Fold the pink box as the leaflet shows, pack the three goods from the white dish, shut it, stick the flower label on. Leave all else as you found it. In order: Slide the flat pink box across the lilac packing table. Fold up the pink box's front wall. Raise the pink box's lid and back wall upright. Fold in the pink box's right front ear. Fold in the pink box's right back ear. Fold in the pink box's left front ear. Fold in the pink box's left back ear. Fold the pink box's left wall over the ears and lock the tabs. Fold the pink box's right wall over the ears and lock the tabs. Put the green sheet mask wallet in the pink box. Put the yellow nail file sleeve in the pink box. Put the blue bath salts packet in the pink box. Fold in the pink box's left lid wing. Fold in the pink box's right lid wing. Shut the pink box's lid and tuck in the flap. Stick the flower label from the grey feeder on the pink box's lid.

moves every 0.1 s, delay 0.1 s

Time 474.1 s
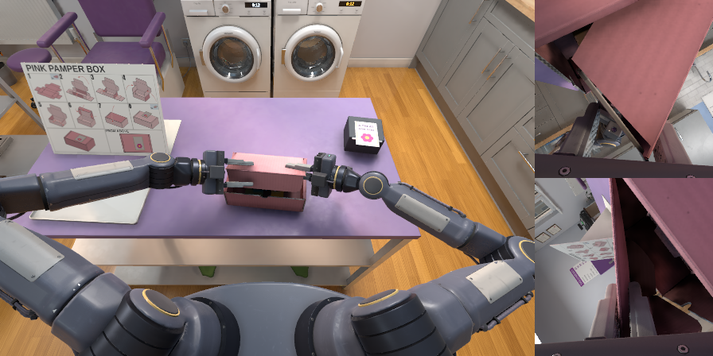C555 R513642356411522540498586449009e625630283 L489640350592534521503443582046e379586294 E500555

R498507494508499500500 L499510498507500500500
R499506495507499500500 L499508499506500500500
R499503496504498501500 L500505499
hold
hold
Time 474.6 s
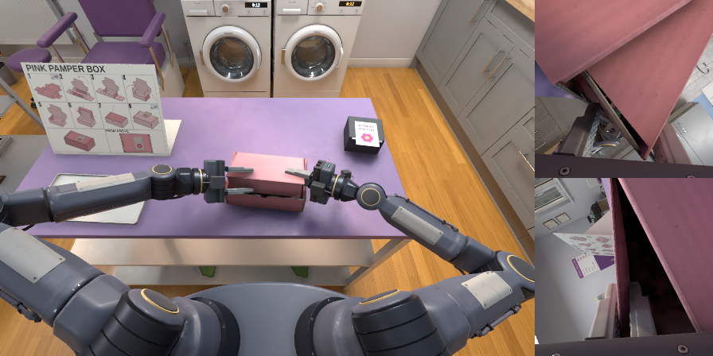C555 R513645355411516543499593463009e624639279 L489645348592532524503435576046e376594293 E500555

L500501501496505500510
R499499498500499500531 L500501501491510501522
R499498498 L500502499490507501500
R500497497 L500503496491502501500
R510495493e500511487 L499501496494500501500
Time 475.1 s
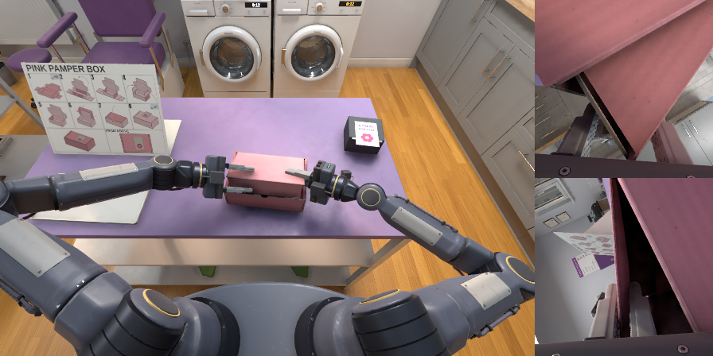C555 R513645355411516543499593463009e624640279 L488645348593534512510443581055e379589297 E500555

R521493489e503514474 L499500498
R526492487
R527491486 L499502499
R527491487 L497507496496500501500
R526490486 L494512494492500502500
